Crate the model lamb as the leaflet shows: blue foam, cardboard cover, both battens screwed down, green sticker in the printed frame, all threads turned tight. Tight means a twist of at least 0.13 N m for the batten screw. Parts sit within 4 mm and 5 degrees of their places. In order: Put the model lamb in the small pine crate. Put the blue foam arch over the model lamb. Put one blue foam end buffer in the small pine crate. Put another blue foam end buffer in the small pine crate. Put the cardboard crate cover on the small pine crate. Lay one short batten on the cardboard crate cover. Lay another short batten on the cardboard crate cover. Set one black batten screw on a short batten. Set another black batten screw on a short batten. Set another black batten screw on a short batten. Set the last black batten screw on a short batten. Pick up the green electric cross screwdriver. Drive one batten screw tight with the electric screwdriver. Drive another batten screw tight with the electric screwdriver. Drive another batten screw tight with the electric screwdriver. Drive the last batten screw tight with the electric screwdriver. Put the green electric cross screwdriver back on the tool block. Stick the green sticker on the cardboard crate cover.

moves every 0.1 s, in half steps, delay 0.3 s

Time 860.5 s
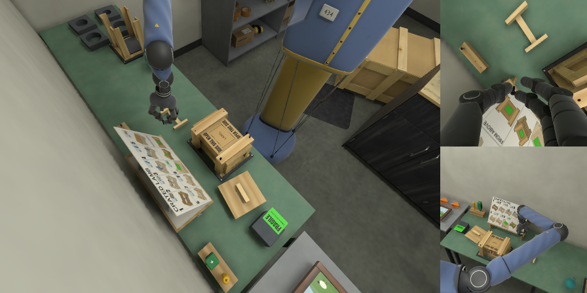C565 R447702385483598495599517503009t500486676i515523678m485513676e453576489

R566478490507446496500e504484482
R565478491507446496500e504488482
R566478490506446494500e505486480
R565482488504446496500e505486480
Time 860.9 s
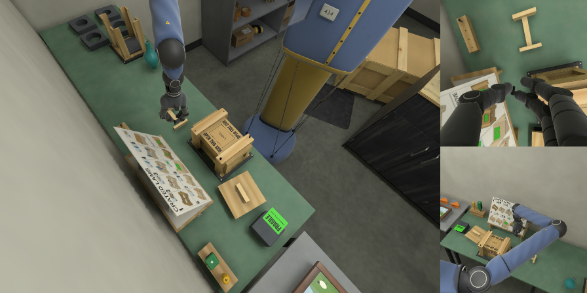C565 R461698382488599496590512542009t500486676i515523678m485513676e455572484

R561498490503450497500e504494479
R554518494503456497500
R535534495501470499500
R517536497e494534494
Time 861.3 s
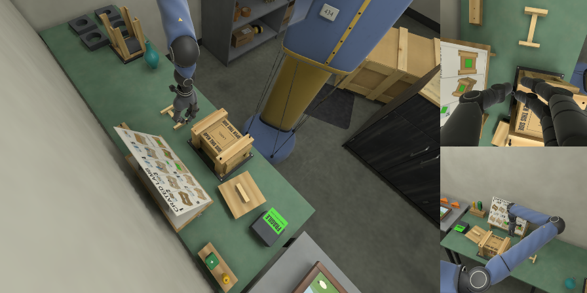C565 R475695380492600496566508575009t500486676i515523678m485513676e456568480

R507522501499496499500e494532503
R503506503
hold
hold
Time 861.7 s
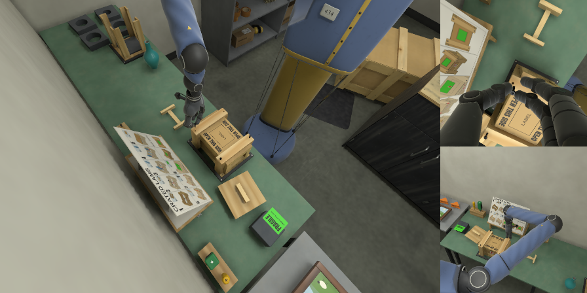C565 R482701379493600496548507588009t500486676i515523678m485513676e456570476

R503506494
R501516490
R501516493
R501508499
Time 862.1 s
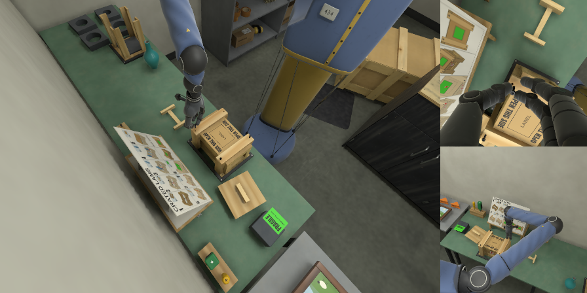C565 R482702379494600495547507588009t500486676i515523678m485513676e456572477

R503502503
hold
hold
hold
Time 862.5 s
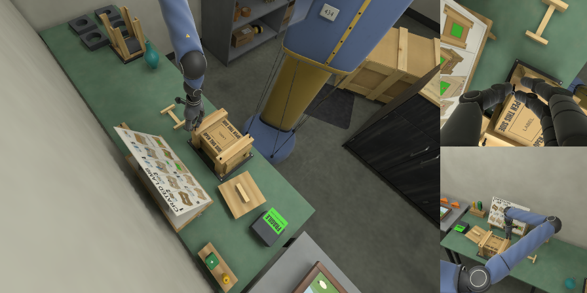C565 R482705377494600495547507588009t500486676i515523678m485513676e456574474

R503500500
R500504500
R501504501
R501502501
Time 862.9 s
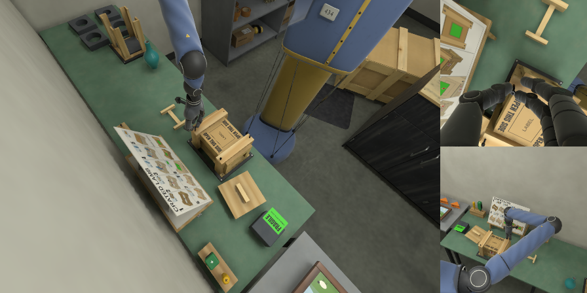C565 R482705378494600495547507588009t500486676i515523678m485513676e456574475

R504500501
R506500500
R506502500
R503502500
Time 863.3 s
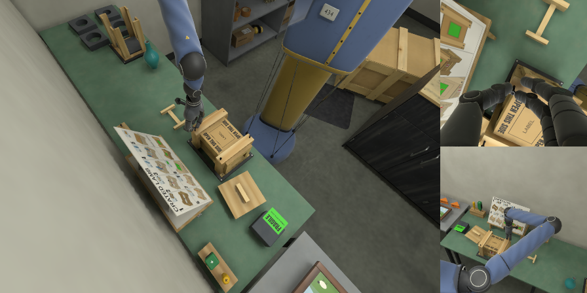C565 R482707377494600495547507588009t500486676i515523678m485513676e456575474

hold
hold
hold
R501502501
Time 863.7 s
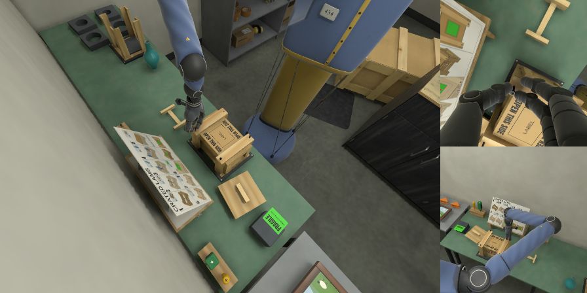C565 R482708377494600495547507588009t500486676i515523678m485513676e456575474

R501506501
R503508500
R503506500e496518507
Re496520507
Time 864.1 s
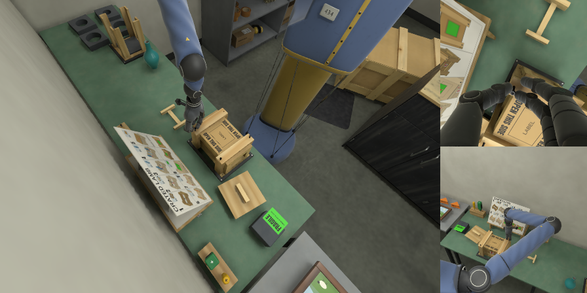C565 R482708377494600495547507588009t500486676i515523678m485513676e456575474

hold
hold
hold
Rt500495500m500508500
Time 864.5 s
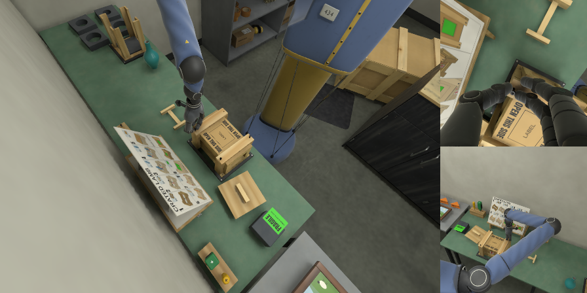C565 R482710377494600495547507588009t500486676i515523678m485513676e455578474

Rt500491500m500507499
Rt500490500m500507499
Rt500496500m500503501
Rt500501501m500500502
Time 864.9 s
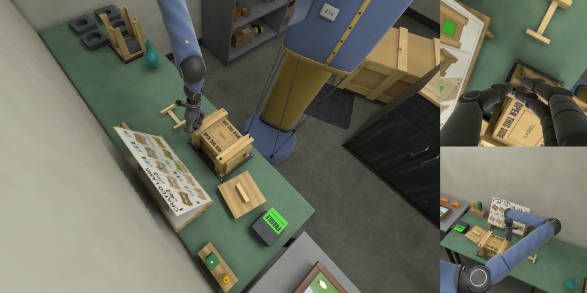C565 R482710377494600495547507588009t500486676i515523678m485513676e455578474

hold
Rm500498501
Rt500501500
hold
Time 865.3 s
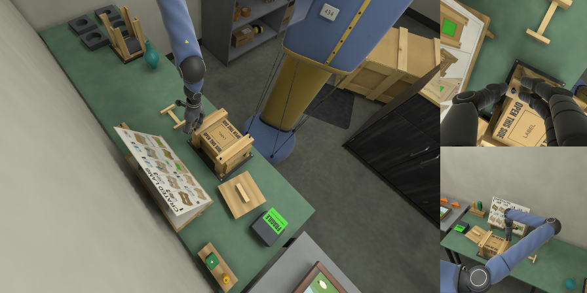C565 R482710377494600495547507588021t500478676i515523678m485521677e455578474

hold
R504474501t500497500i500499500m500503500
R500452503499502501500
R476438507497506500500
R449444517496512501500
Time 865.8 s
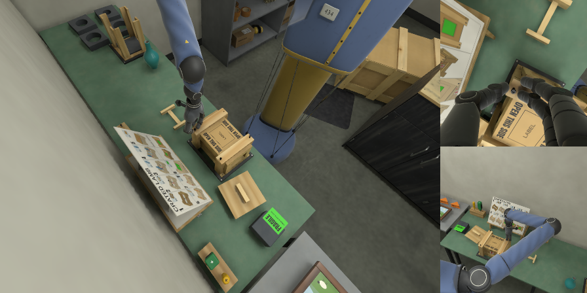C565 R482710377494600495547507588018t500480677i515523678m485519678e455578474

R417478525487520510500e491504572
R394522533478526520500e489526588
R383542539469528531500e490544605
R383546539462528539500e493558613
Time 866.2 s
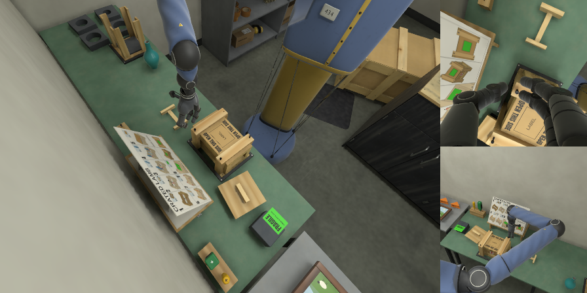C565 R474699379492599492553511584022t500477677i515522678m485522678e454575482

R384544538459528541500e497558606
R386544539464528537500e501554591
R383542539475528523500e505542566
R377542536487528504500e503534537
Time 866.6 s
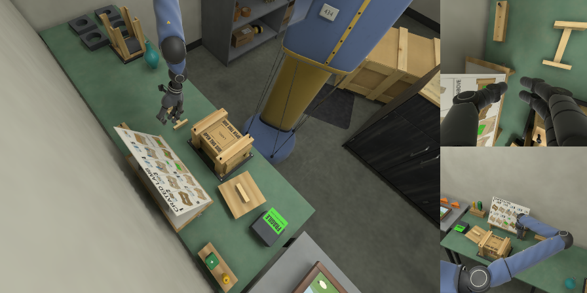C565 R448708386468591474563541566022t500477677i515522678m485522678e452582502

R373542532501526482500e499514496
R377540531512526465500e497500458
R390530526517524457500
R407524523518522459500
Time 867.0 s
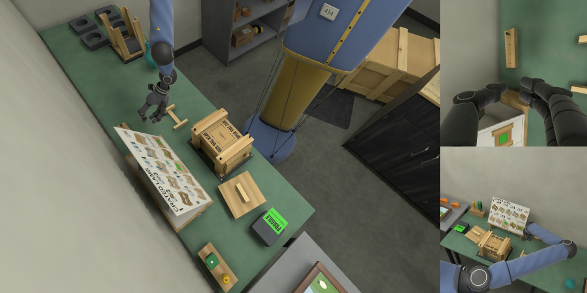C565 R421717393454584471570555546022t500477677i515522678m485522678e453590515

R417522522518520462500
R424518520514520469500
R428518519513518476500
R431520519513516479500e513532373
